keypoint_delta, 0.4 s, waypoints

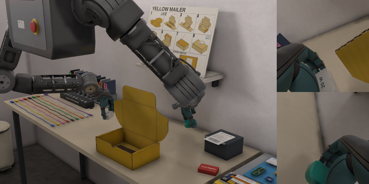R 225 579 1453, 27 95 15, -19 -10 98, 39, tips 15 19 124, 24 73 125, 6 73 125, -11 43 56. L -153 576 1563, 6 100 7, -38 9 -92, 47, tips 14 -15 124, 23 -77 125, 6 -77 125, -10 -43 56. Base. Camera 1440, 0 29 96, 100 1 0

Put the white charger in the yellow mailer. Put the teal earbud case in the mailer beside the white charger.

R488486394441505482475514454t501515497i498492498m500492498r500500500 L501495389490495493493508459t501485498i499508499m499508499r500500500 B500500500
